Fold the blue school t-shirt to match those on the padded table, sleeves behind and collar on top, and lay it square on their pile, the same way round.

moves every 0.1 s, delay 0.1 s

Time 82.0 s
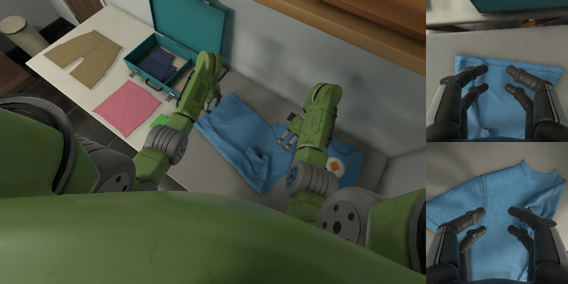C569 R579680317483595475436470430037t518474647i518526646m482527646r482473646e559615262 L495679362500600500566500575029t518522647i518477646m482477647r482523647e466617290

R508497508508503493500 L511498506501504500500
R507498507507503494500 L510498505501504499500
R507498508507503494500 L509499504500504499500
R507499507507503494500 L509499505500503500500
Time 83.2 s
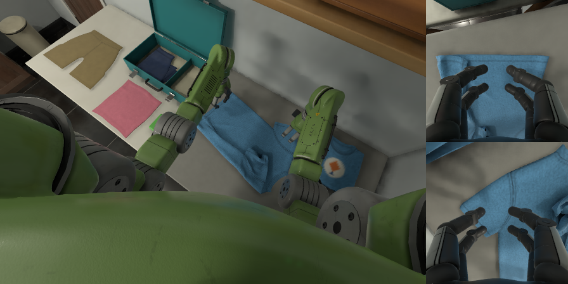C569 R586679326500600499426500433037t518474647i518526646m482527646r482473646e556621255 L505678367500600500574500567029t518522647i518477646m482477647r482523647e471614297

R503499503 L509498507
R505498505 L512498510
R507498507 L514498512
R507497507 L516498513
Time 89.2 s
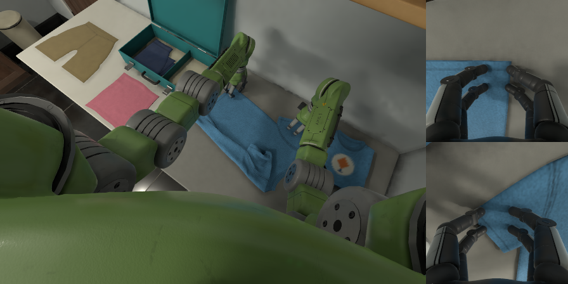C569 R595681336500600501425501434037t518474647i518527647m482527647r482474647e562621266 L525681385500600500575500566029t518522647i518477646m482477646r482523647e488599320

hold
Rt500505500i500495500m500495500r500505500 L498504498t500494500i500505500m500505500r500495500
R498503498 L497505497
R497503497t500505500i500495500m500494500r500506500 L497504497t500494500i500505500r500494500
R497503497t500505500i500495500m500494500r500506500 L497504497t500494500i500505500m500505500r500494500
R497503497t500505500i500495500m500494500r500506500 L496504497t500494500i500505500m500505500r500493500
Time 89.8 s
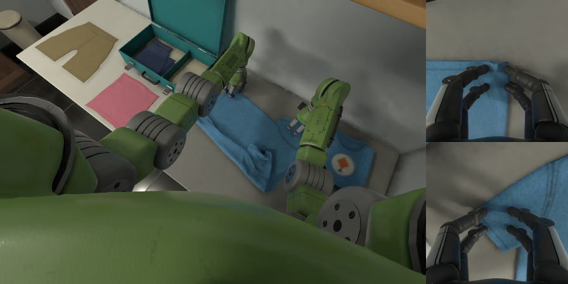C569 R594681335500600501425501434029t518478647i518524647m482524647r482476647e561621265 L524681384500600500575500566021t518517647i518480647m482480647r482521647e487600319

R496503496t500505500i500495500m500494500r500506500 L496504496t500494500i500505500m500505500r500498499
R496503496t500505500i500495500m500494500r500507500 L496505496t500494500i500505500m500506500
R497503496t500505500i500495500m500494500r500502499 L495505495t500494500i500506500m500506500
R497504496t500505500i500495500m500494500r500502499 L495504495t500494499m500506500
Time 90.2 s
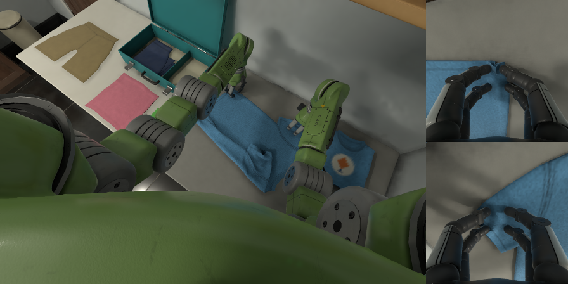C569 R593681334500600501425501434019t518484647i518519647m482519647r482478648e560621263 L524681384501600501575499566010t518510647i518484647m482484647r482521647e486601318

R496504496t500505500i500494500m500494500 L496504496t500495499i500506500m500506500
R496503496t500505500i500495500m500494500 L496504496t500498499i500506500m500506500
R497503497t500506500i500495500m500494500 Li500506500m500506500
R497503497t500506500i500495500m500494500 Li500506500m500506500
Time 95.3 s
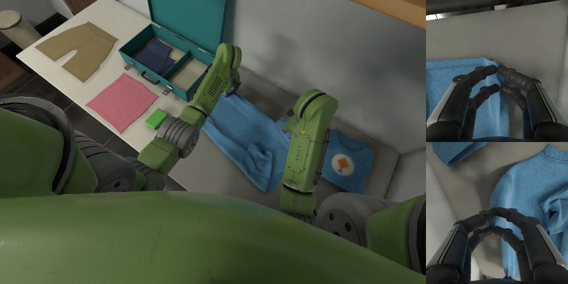C569 R575654318525594522429533437000t518495646i518505645m482500645r482486645e548620233 L516671376511597524574476563000t518507647i518493646m482498645r482514645e472617294

R482498484504500495500m500471478e502507476 L493498493506500498500e495505490
R483499484505500495500 L493498493506500497500
R483500484505500495500e508510479 L492500492506500497500e493504489
R482502484504500495500 L492500492506500497500
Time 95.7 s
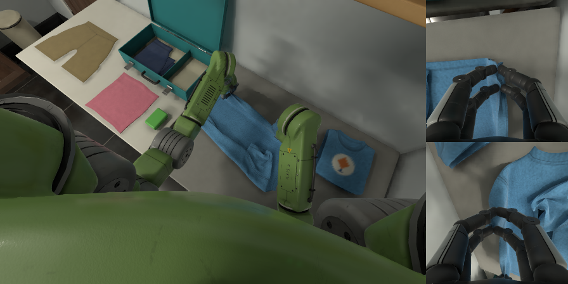C569 R568652312532590529432543440000t518495646i518505645m482500644r482486645e549622222 L514669374514594532573468561000t518507647i518493646m482498645r482514645e468620287

R482504484504500495500 L493501492506500497500
R483505484504500494500 L493501493506500498500
R484507485505500494500 L493502493506500498500
R484508486505500495500 L493503493506500497500
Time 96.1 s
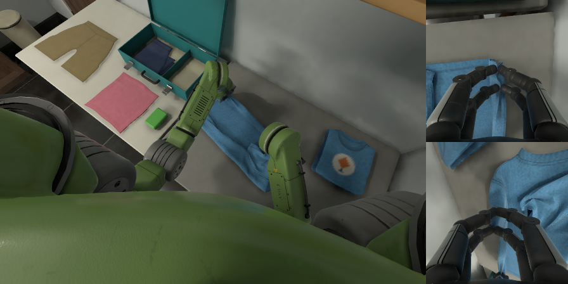C569 R561652305539585534436552443000t518495646i518505645m482500645r482486645e555623213 L511669371518590540571461558000t518508647i518493646m482498645r482514645e464623279

R484509486504500495500 L493504494506500497500
R485510486504500495500 L494503494506500497500
R487511487505499495500 L494503494506500498500
R488512488505499496500 L494504494506500498500
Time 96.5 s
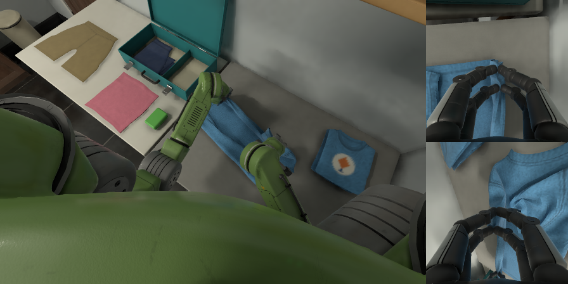C569 R554656300546579540441561447000t518495646i518505645m482500645r482486645e565623211 L508670369521586547570453554000t518508647i518493646m482498644r482514645e459626272

R488512489504500496500 L495505494506500497500
R488513490504500495500 L495505495506500497500
R489514491504500495500 L495505496506500498500
R491514492503500496500 L495505496505500498500
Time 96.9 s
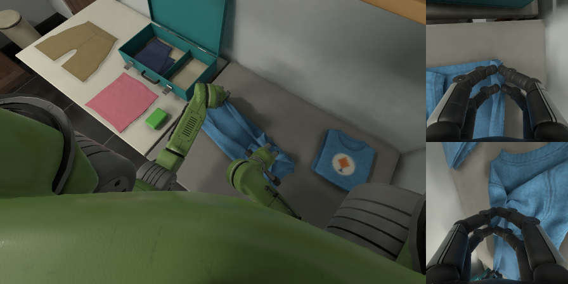C569 R549661296551573546446569452000t518495646i518505645m482500645r482486645e573623214 L506672367524580554568446550000t518508647i518493646m482498644r482514645e456629265

R492513493503500496500 L496505496505500498500
R492513493503500497500 L497504496505499498500
R493513494503500497500 L497504496504500498500r500469482
R495512495503500497500 L497504497504500498500
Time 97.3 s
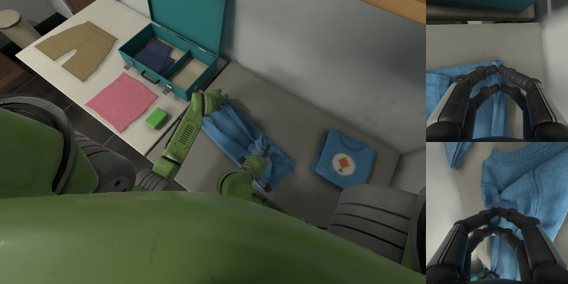C569 R546667293555567550450574455000t518495646i518505645m482500644r482486645e576625220 L505674366526576560566441546000t518508647i518493646m482498644r482514645e453630260

R495511495503500497500 L497504497504500498500
R496509496502500497500 L498503498504500498500
R497505498 L499502499
R499502499 L499501499
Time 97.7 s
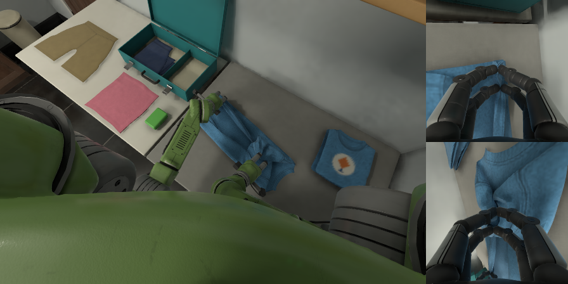C569 R544672291558562553454579459000t518495646i518505645m482500644r482486645e576626224 L504676365528571564564436543000t518508647i518494646m482498644r482514645e451631256

hold
R500500499
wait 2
L500500500
R500500499
L500501500
hold
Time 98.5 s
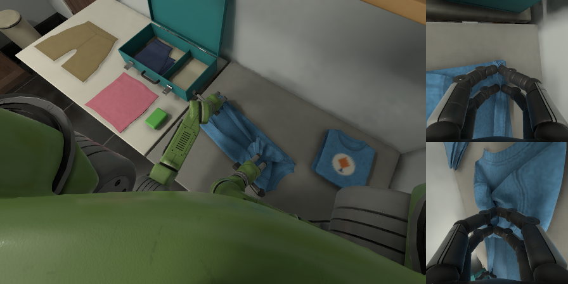C569 R544672291559562552454579459000t518495646i518505645m482500644r482486645e576626224 L504676365528571564564436542000t518508647i518494646m482498644r482514645e451632256

hold
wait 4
R500499500t500522487i500470480m500474481r500528485 L500498500t501475485i500531480m500527482r500471484
R500498500t500508494i500485491m500490492r500516493 L500497500t501488492i500516490m500511492r500483492
R499497499t500491499i500507499m500511500r500500499 L500497500t500506498i500495499m500490501r500499500
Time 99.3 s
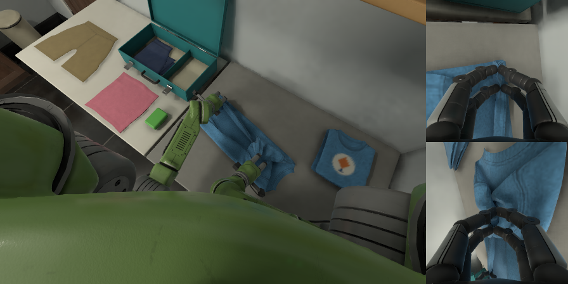C569 R544672291558562552454579458000t518495646i518505645m482500645r482486645e576626224 L504676365528571565564436542000t518508647i518494646m482498644r482514645e451632256

R499496499t500484501i500516501m500520502r500493502 L499497499t500513500i500485501m500481503r500507502
R498496499m500521502r500491502 L499496499t500514501i500483502m500479503r500510503
R497496498i500512502m500515502 L499496499t500510501i500487502m500486502r500509502
R497497497m500506501 L498496498t500503500i500495500m500495500r500503500
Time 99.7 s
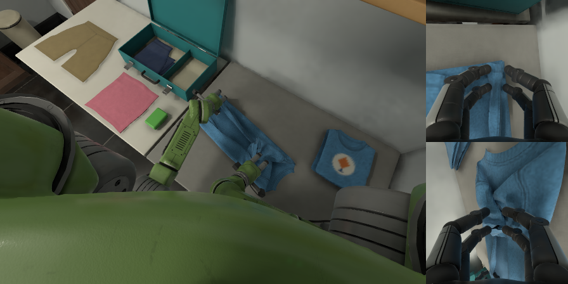C569 R543671290558562552454578458021t518480647i518518646m482519646r482481646e576626224 L504675365528571564564436542024t518521647i518481646m482481647r482520647e451631256

R496498496m500501500r500499500 L496497497
R494497495m500499500 L495499495t500499500i500501500
R493497493 L494500494
R493497492 L492499493
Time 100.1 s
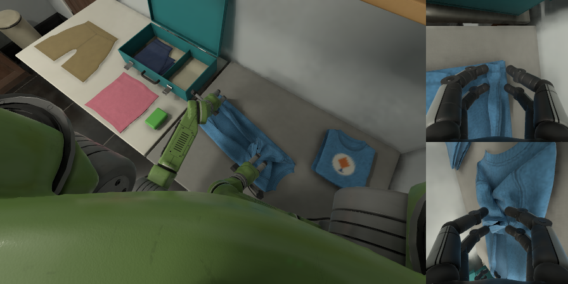C569 R541670289558562552454578459026t518479647i518521646m482522647r482479646e575625226 L502674364528571564564436542027t518522647i518478646m482478647r482521646e450631254

R491495492 L491497492
R491494492 L491497491
R492492492 L492495492
R492490493 L492494492
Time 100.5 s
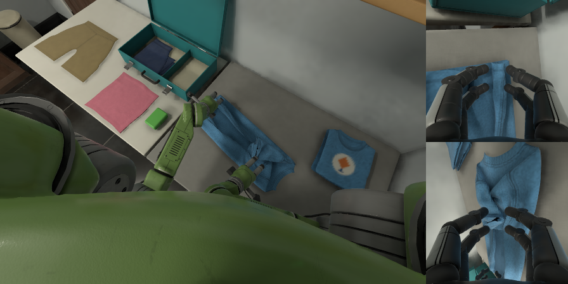C569 R538668285558562553454579459026t518479647i518521646m482521647r482479646e574623229 L498673360529571565564436542027t518521647i518479647m482478647r482521646e449631251

R493490494 L492492493
R496494496
hold
R500499500 L500499500
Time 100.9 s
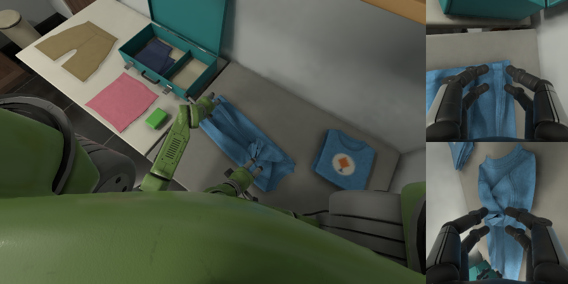C569 R536664283558562552454579458026t518479647i518521646m482521646r482479646e573620231 L496671358529571565564436542027t518521647i518479647m482478647r482521646e448630247

hold
Rt500497499i500503500m500502500r500498500 Lt500503500i500497500m500497500r500503500
R500499501500502502500t500492499i500509500m500508500r500492500 L500499500498497500500t500508500i500492500m500492500r500508500
R501497502499503504500t500491500i500510500m500509500r500491500 L499497500497494499500m500493500
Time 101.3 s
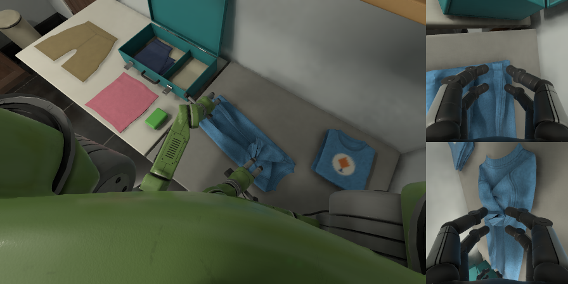C569 R536664283559562552454578459029t518477646i518522646m482522647r482478646e573620231 L496671358528571564564436543029t518523647i518478647m482477647r482522646e448630247

R502496503498504505500 L500496500496492498500
R502497504498505505500m500504500 L500496500495491498500
R502497504498505506500 L500496501494490498500
R503496505498505506500 L500496501494489497500
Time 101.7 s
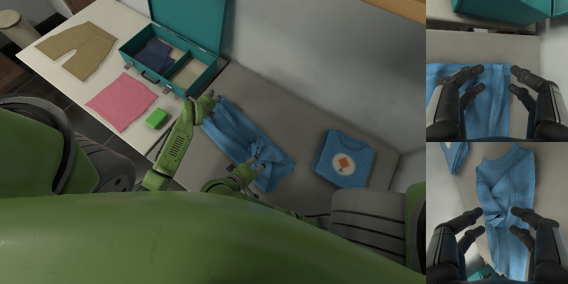C569 R536663285557568547445573460045t518470647i518531647m482530647r482470646e573621228 L496670359522575563556438554042t518529647i518471647m482471647r482529646e448629250

R503495505498506507500 L500495501494488497500
R503496505498507507500 L499495501493487498500
R503496506498507507500 L500495501493487498500
R503496507498507508500 L500495501492487497500
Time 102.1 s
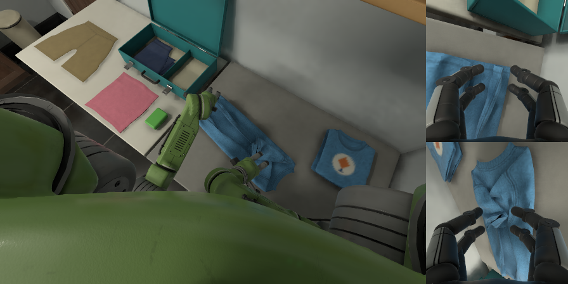C569 R538662287553575539434566463045t518470647i518531646m482531647r482469646e571622225 L495668359514580559542442569042t518529647i518471647m482471647r482529646e450628254

R503496507498507508500 L499496501492486497500
R503496507497507508500 L499495502492486497500
R503496508497507509500 L500496502492485497500
R504497508497508509500 L500496502492485497500
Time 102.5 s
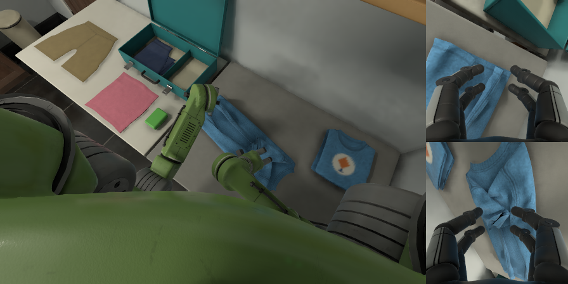C569 R539660290547583530423555468046t518470647i518531646m482531647r482469646e567624222 L495666360507586551524449583042t518529647i518471647m482471647r482529646e454627260

R504497509497508509500 L499496501491485497500
R504497509498508509500 L499496501491485497500
R504497509498508509500 L500496502492485497500
R504498509497508509500 L499497502492485497500
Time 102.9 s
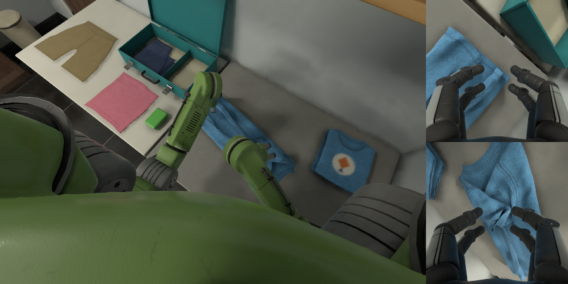C569 R541659294538590522413543476046t518470647i518531646m482531647r482469646e561626221 L495665360500591541502459591042t518529647i518471647m482471647r482529646e458625268

R503498509497508509500 L499497501491485497500
R504498509497507509500 L499498501491485496500
R504498510497507508500 L499498502492485497500
R504498510498508508500 L499498501492485497500
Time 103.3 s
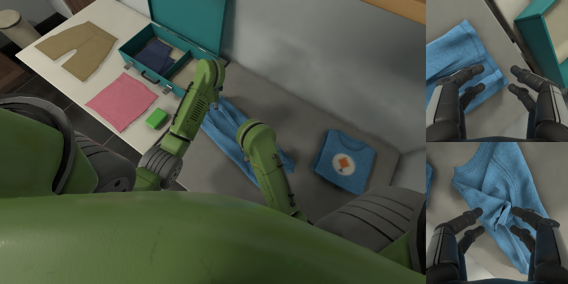C569 R542659298527595513406529485046t518470647i518531646m482531647r482469646e555626223 L494664360497596529479472594042t518529647i518471647m482471647r482529646e461622275

R504499509498507508500 L499498501492486497500
R503499509498507508500e492494509 L499499501493486497500e503497509
R503499509497507508500 L499500501493487497500
R503500508498507508500 L499500501493488497500
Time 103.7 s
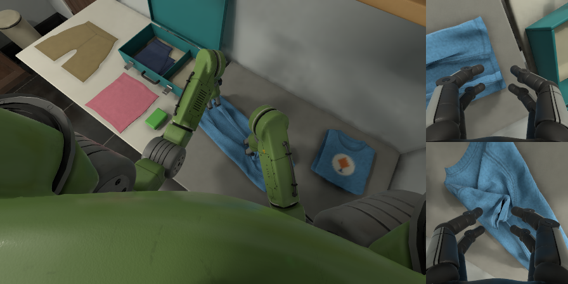C569 R544659302517598507402517495046t518470647i518531646m482531647r482469646e551626227 L494665361497598517458483589042t518529647i518471647m482471647r482529646e464621281

R503500508498506507500 L498500501493488498500
R503500508498505506500 L498499500494489498500
R503500508498505506500 L499500500494490498500
R503500507499505506500 L500500500495491498500
